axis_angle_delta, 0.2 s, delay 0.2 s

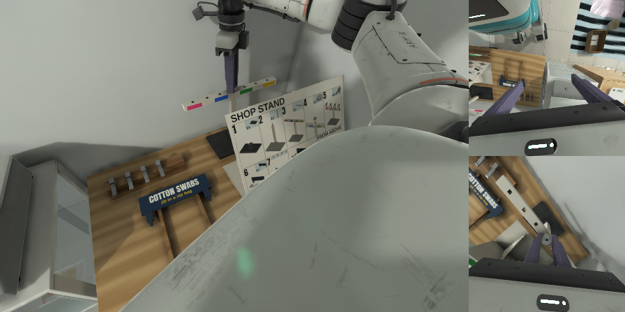R 538 -468 235, 0 -1 -100, 46 -89 1, 25. L 329 174 462, 0 0 -100, 0 100 0, 128. Base. Head -46 50. Camera 124 -55 574, 45 -46 -76, -72 -70 0

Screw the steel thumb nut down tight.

right position: -0.1 0.1 0.0; rotation: 0.81 0.56 0.18 0.3; gripper: 3.8
left position: 0.0 0.0 0.0
base: 0.0 0.0 0.0
